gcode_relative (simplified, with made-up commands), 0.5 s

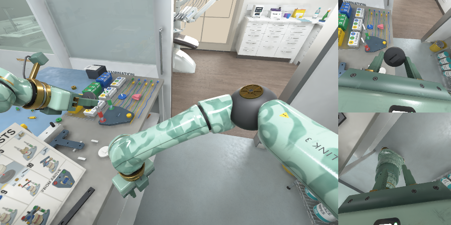R 304 98 100, -1 0 -100, 72 -69 -1, 40. L 486 265 325, 69 -32 -64, -42 -91 0, 56. Base. Head 0 42. Camera 115 -1 605, 74 0 -67, 0 -100 0

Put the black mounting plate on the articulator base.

T2 G91 G1 X0.0 Y0.0 Z0.0 A0.0 B0.0 C0.0 S48.9
M100 (base) 66.1 7.9 0.9
